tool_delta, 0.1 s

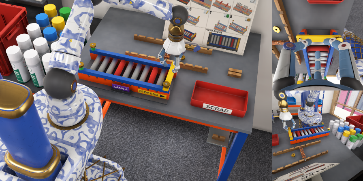R 147 939 970, -1 100 -1, -73 -1 -68, 40, tips 0 -27 146, 24 14 146, -24 15 146. Base. Camera 1077, -1 75 66, 100 1 0

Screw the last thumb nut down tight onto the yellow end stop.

R485470502501499451501t500500500i501499500m500500500 B500500500
